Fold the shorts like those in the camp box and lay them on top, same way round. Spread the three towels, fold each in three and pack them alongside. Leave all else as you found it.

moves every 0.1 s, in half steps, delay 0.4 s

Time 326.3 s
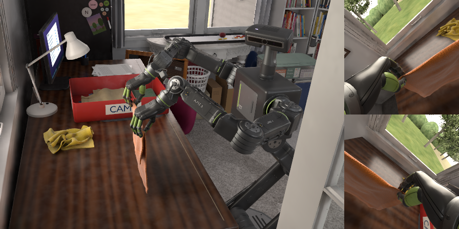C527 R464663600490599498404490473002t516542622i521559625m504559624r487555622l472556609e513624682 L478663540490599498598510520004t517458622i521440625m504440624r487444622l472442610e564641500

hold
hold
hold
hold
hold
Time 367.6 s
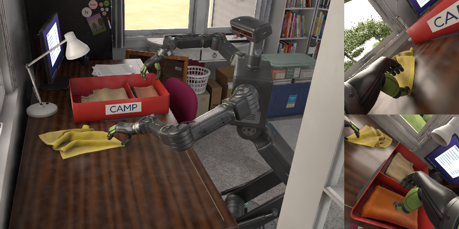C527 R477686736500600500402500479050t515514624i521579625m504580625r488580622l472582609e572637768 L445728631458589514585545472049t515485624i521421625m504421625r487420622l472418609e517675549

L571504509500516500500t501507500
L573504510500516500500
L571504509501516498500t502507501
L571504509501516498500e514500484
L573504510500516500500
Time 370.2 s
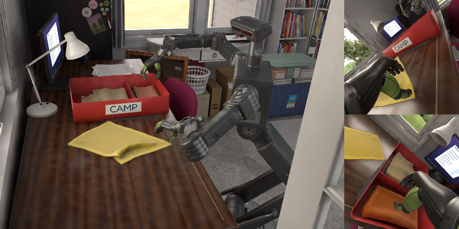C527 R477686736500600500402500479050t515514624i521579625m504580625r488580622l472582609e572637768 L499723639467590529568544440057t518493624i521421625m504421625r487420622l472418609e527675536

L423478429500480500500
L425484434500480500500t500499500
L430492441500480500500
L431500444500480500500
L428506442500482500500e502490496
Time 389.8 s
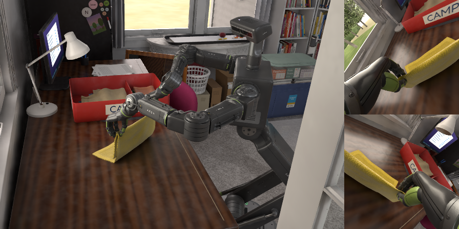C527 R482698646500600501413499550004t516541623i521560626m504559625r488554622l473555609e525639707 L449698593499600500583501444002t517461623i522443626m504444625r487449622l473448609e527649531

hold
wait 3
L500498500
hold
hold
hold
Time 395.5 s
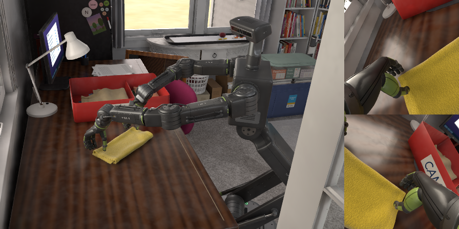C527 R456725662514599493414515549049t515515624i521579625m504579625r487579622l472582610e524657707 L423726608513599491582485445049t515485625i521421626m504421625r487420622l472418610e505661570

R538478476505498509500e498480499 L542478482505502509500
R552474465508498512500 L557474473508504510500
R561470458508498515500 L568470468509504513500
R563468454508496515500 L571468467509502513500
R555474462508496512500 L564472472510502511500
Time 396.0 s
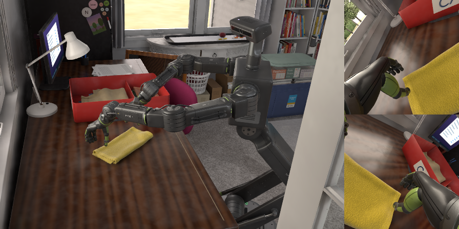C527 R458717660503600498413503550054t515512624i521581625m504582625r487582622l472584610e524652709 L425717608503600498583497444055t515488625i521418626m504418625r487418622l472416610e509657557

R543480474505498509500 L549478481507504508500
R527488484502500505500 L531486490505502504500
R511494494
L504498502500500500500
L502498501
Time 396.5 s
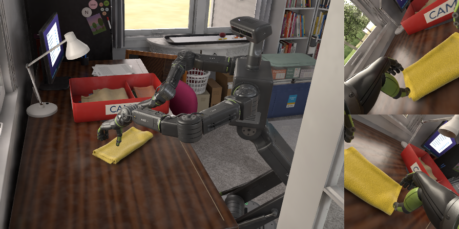C527 R472710649490599506412488547054t515512624i521581625m504582625r487582622l472584610e524647706 L441710599491599506581511443055t515488625i521418626m504418625r487418622l472416610e523655535

hold
hold
hold
R503496499
hold
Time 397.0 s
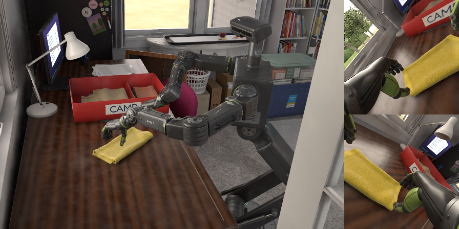C527 R475709647488599507413486547054t515512624i521581625m504582625r487582622l472584610e524646704 L445708598488599508580514442055t515488625i521418626m504418625r487418622l472416610e526655531

hold
R504498502
hold
R502502501 L504500502m500501500
R501514498502498501500e499526497 L505512503
R502530496501498503500e498548499 L506528505501502503500e499508502
R502548492501498503500e501570494 L508550506e498510504
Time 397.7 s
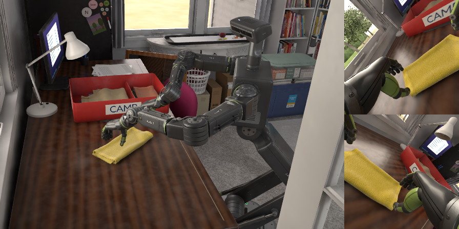C527 R475708647488599507413486547054t515512624i521581625m504582625r487582622l472584610e524646704 L445708598489599508580514442055t515488625i521418626m504418625r487418622l472416610e526655531

R500558491500498504500e504580486 L510560507503502503500
R500556491e508574488 L511556505503502503500
R501540494501500503500e508556488 L507538503
R502518496501500503500e505530494 L505518504
hold
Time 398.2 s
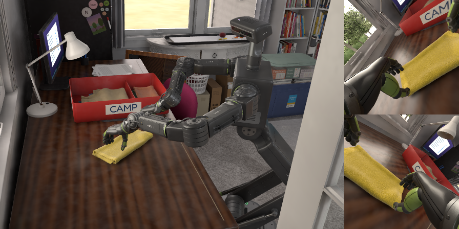C527 R475716645486599507412485545054t515512624i521581625m504582625r487582622l472584610e524655704 L446717599487599509580516442055t515488625i521418626m504419625r487418622l472416610e526656531

hold
R503498503
hold
hold
hold
R501498503
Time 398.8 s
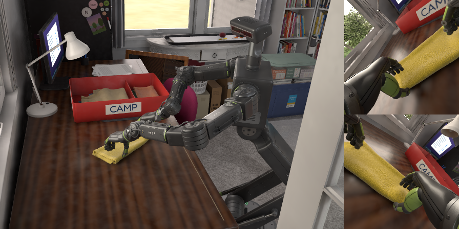C527 R474724644485598508412483545054t515512624i521581625m504582625r487582622l472584610e525667702 L447724599486598510579517441055t515488625i521418626m504419625r487418622l472416610e526660532

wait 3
R502508501 L502508501
R502518501e506526496 L502518501
R502522501e508532497 L502522501
R503522503e507526499 L503522503
R504522502e508526497 L504522502
R502520501e508526497 L502518501
R502512501 L502512501
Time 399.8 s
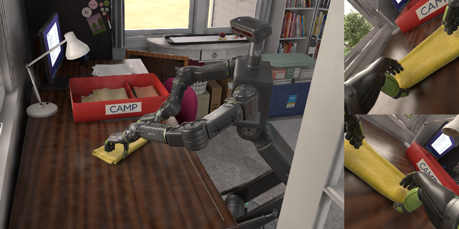C527 R474727644485599508412483545054t515512624i521581625m504582625r487582622l472584610e526671702 L446727599486598510579517441055t515488625i521418626m504419625r487418622l472416610e526661532

Rt501500500 Lt500499500
hold
Rm500499500
Rt501505501i500495500m500495500r500495500l500496500 Lt500495500i500505500m500505500r500505500l500504500
hold
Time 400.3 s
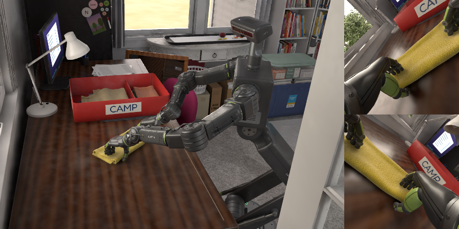C527 R474731644484598508412483544054t514513624i521582625m504582625r487582622l472584610e527675702 L446730600486598511579518441055t515488624i521418626m504419625r487418622l472416610e525662533

Rt501501500i500499500m500499500r500495500l500495500e505516498
Rt501507500i500498500m500499500r500496500l500495500 Lt500498500i500501500m499500500r500505500l500506500
Rt502514498i500495499m500498499r500496500 Lt501491500i500504500m500501500r500505500
Rt502520497i500491499m500495499 Lt501483498i500508499m500503499
Rt502519497i500490499m500495499r500497500l500497500 Lt501479497i500510498m500505499l500502500
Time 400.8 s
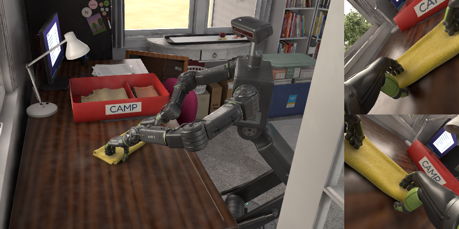C527 R475730644485599507412483544049t514514625i521578625m504578625r487577622l472580610e528676702 L447730599486599510579517441050t515488624i521422626m504423625r487422622l472420610e525662534

Rt500492502i500501501m500500501r500503499l500502500 Lt501483497i500510498m500506499r500504500l500504500
Rt499484503i500504501 Lt500494499i500506499m500505500r500505500l500505500
Rt499481502r500505500 Lt500501501i500504500r500505500l500506500
Rt499485501i500504500m500502501 Lt499504502m500503501r500505500l500505500
Rt499487500i500503500r500500501 Lt499505502r500504500
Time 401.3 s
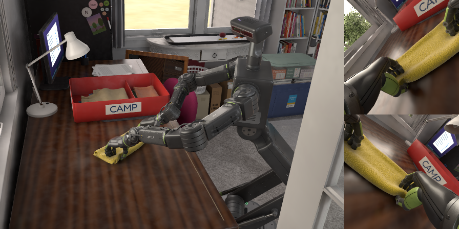C527 R474731644484598508412483545026t516532622i521572625m504574624r487573622l472575610e528677702 L446731600486598510579517441029t516472622i521429625m504426624r487428622l472425610e525662534

Rt499497501i500496500m500496501r500495500l501497500
Rt500506499i500495499m500498499r500492500l501494500 Lt500503500i500500501m500501500r500500499l500499500
Rt501515498i500492499m500496499e505516498 Lt500504500i500498500m500499500r500496500l500496500
Rt501520496i500490498m500496498 Lt500505501i500497501r500494500l500494500
Rt501516496m500496499r500498500l500498500 Lt500505501i500497500m500499500
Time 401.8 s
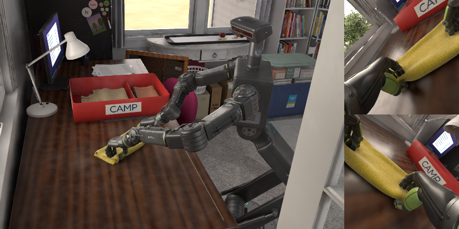C527 R474731644484598508412482545043t515519624i521577626m504576626r487577622l472578610e528677702 L446731600485598511579518441026t515472624i521432625m504430625r487434622l472433610e525663533

Rt500510497i499491498m500495499r500497500l500497500 Lt499506501m500499501r500496500
Rt500505499m500496500r500496500l500496500 Lt499500501i500503500m500504501r500503500l500504499
Rt500504500i499493499m500496500 Lt500499501r500504500
Rt500504499m500496500r500497500l500497500 Lt500501500i500499500m499500500r500506500l500505500
Rt500505499i500493499m500496500r500497500l500497500 Lt500492498i500504499m500503499r500505500l500504500
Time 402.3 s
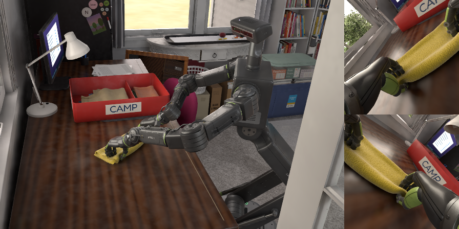C527 R474731644484598508412482545016t517538620i521568624m504571624r487569622l473571610e528679702 L446731600485598511579518441029t515474624i521430625m504429625r487429622l472427610e525663533

Rt500505499i500492499m500496500r500497500 Lt501484496i500508498m500505498r500505500
Rt500505499m500496500l500498499 Lt501481495i499510498m500506498
Rt500504499m500496499r500497500l500498499 Lm500505499
Rt500506498i500492498m500495499r500497500l500497500 Li499507498m500504499l500502500
Rt500507498i500491498m500495499 Li500508498r500501500
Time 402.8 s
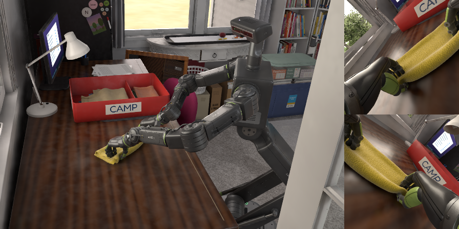C527 R474731644484598508412482545012t516540621i521566625m504567624r487565622l473566610e528678702 L446731600485598511579518441021t516468623i521433625m504432625r487435622l472434609e525663533

Lt501494498m500505499r500502500
Rt500508498m500495499r500498500
Rt500508497i499491497l500499500 Lt501493498
Rm500494499r500497500 Ll500501500
Rt500508497i500490497l500499500 Li499508498
Lm500505499r500501500
Rl500499500 Lr500502500
Rt500509497 Lt501492498i500509498l501501500
hold
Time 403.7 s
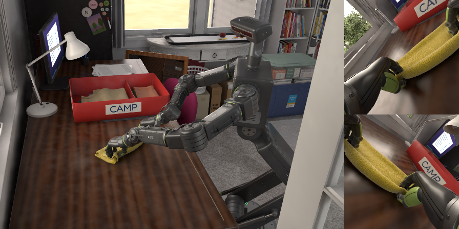C527 R474731644484598508412482545009t516540621i521564625m504565625r487560622l473562609e528678702 L446731600485598511579518441009t515459621i521435625m504434624r487438622l472437609e525663533

R504502500 L503504497t501492497m500505499
R504496500 L503496497t501491497i500510498m500506499r500502499l500501500
R504484502 L503484497l500501500
R501468503 L503470499i499510497r500502500l500502500
R497452505500498500500m500495498l500499500 L500454504t501490496i499510497m501506498r500503500l500502500
R497442507500496500500i499490497 L499440506500496500500
R492434512500494500500r500499500 L500430509500494500500
R486426516500492500500e491456520 L499424513500494500500
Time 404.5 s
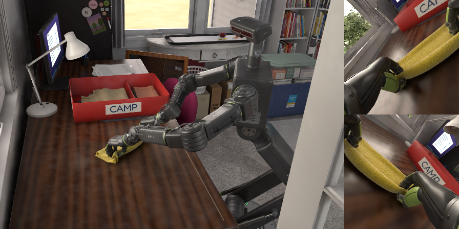C527 R474729644485598508412483544008t517540622i521563625m504564625r487560622l473561609e528678702 L446729599486598510579517441007t515459622i521437626m504437625r487440621l473439609e525662533

R484420521500490500500t500510497e491450524 L498418514500496500500
R483416523500490500500e494454526 L499416517500494500500
R486416526500492500500e496454527 L500416520500494500500
R487418529499490502500t500510496r500499500 L497420521500494500500
R489424537499488502500l500499500 L501424527500490500500
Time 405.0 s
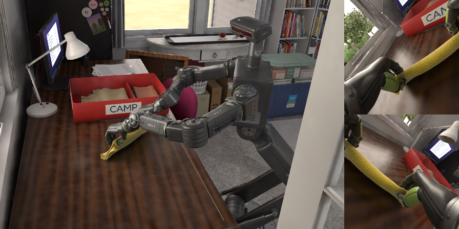C527 R471712647484598507410483540008t517540622i521563625m504563625r487559622l472560609e526670706 L445712601486598510581517444007t515459622i521437625m504438625r487443622l473440609e526657532

R493424548500486500500 L510422536500486500500e486470516
R497426558500482500500 L523424546500482500500l500501500e485466517
R502426567500482500500 L536424556499482502500e483462523
R506430573500482500500 L544430562498482499500i499510497
R508436579500482500500 L548438568498482499500t502489496
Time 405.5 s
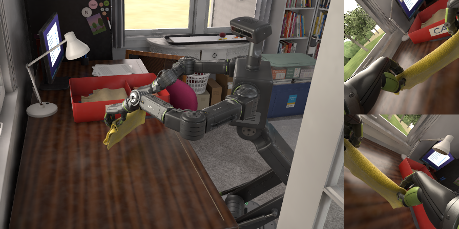C527 R467691655483598505406483531007t517541622i521563625m504563625r487558622l472560609e526658715 L444691607485598509585517451007t515459622i521437625m504438625r487443622l473440609e524650534

R506448582500482500500 L546448572500482500500
R504462581500482500500 L544462571500482500500i500510497
R502474580500482500500e548494568 L541474572500482500500
R502480580499482502500 L537480577500484500500
R503484583499484502500 L535484580500484500500
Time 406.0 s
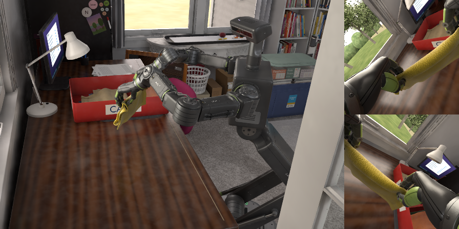C527 R467673674483599503403483514007t518541622i521563625m504563625r487558622l472559609e532650733 L454673623483598506592518466007t514460622i521438625m504438625r487443622l473441609e518640541

R502488585500484500500 L534488584500484500500
R501488589500482500500 L533488586500482500500e477474597
R500490590500482500500 L534492589500482500500e483474602
R502494580500486500500 L531494581500484500500e489482594
R502494563500488500500 L523494564500488500500e494490579
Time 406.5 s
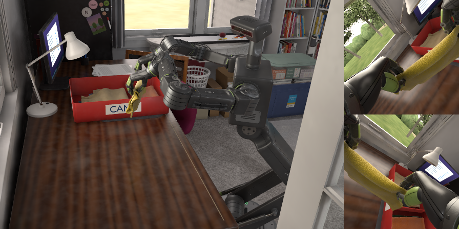C527 R467667698483598500402483497007t519541622i521563625m504562625r487558622l472559609e548650753 L465667645483598503597518482006t513460622i521438625m505438625r487443622l473441609e508632564

R500496538502492501500 L515498540e499494550
R500496513 L507498514500498500500
hold
hold
hold
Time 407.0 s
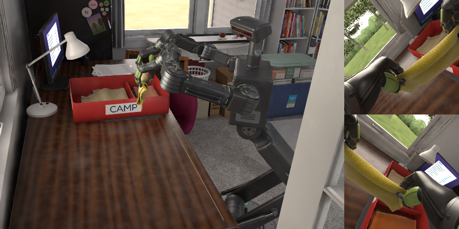C527 R467666717483599497403483485007t519541622i521563625m504562624r487558622l472559609e557651761 L471666664482598501598518494006t513460622i521439625m505438625r487443622l473441609e505628584

hold
hold
R503498495 L502498496
L501500494
hold
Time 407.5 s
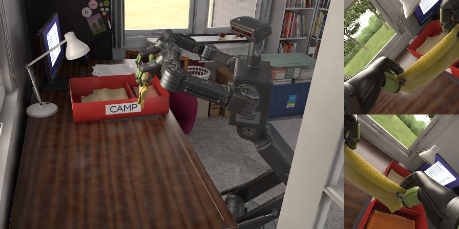C527 R467666718483598498403483485007t519541622i521563625m504562624r487558622l472559609e558651761 L471666665483598501598517495006t513460622i521439625m505438625r487443622l473441609e505627586

L502498496
hold
R501498498
hold
hold
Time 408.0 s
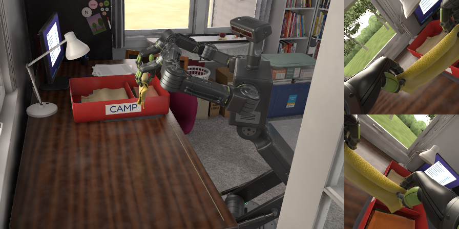C527 R467666717483598498403483485007t519541622i521563625m504562624r487558622l472559609e558651761 L471666665483598501598518495006t513460622i521439625m505438625r487443622l473441609e505627586

hold
hold
hold
hold
hold
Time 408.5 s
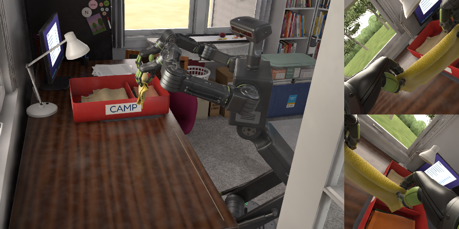C527 R467666717483598498403483485007t519541622i521563625m504562624r487558622l472559609e558652761 L471666665483598501598517495006t513460622i521439625m505438625r487443622l473441609e505627586

B500498501
B500491503
B501481506
B502471510
B503461514
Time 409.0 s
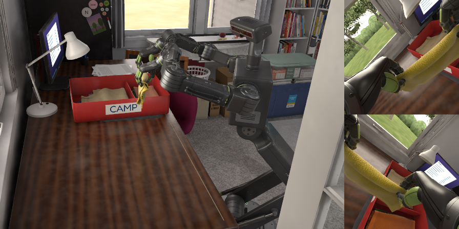C527 R467666717483598498403483485007t519541622i521563625m504562624r487558622l472559609e558652761 L471666665483598501598518495006t513460622i521439625m505438625r487443622l473441609e505627586

B503453516
B504447518
B504444519
B504442521
B504442521
